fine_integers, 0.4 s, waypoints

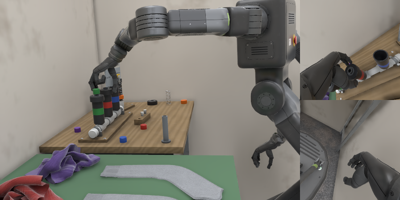R 59 -280 477, 0 0 -100, 100 0 0, 40, tips 15 20 124, 21 74 126, 4 75 125, -12 75 122, -28 77 109. L 563 303 959, 0 0 -100, -93 -38 0, 59, tips 15 -10 125, 24 -83 126, 6 -83 126, -10 -40 66, -22 -40 59. Base. Camera -281 1353 1180, 51 -84 -20, -86 -51 -6
5929,-28022,47704,22199,22206,49,3961,1498,1982,12440,2099,7435,12559,406,7451,12531,-1243,7489,12176,-2766,7693,10923,56348,30318,95879,26074,-17498,24,5859,1542,-975,12463,2418,-8334,12553,618,-8333,12555,-987,-4047,6578,-2199,-3996,5853,0,0,0

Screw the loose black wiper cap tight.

5940,-28038,47697,22206,22211,53,3972,1508,1952,12445,2096,7452,12561,406,7446,12535,-1245,7473,12172,-2759,7679,10923,56442,30433,95880,31185,-3595,20,5861,1550,-958,12464,2417,-8352,12554,616,-8352,12558,-988,-4047,6589,-2144,-3950,5902,8,-7,1
